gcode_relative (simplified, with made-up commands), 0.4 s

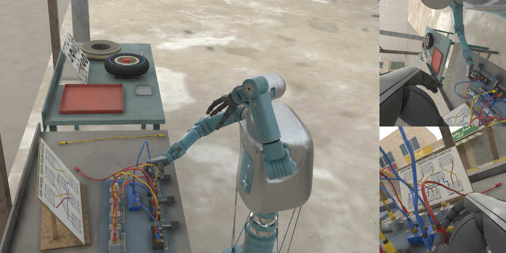R 580 -28 913, 22 89 -40, 97 -19 12, 2, tips 19 35 106, 19 58 108, 7 45 63. L 388 277 1392, 58 5 -81, 0 100 6, 96, tips 15 12 123, 21 -106 124, 4 -106 125. Base. Camera 753 1646 2153, -17 -85 -49, -98 16 7

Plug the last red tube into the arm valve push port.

T1 G91 G1 X-0.4 Y0.5 Z-4.3 A0.0 B0.0 C0.0 S0.0
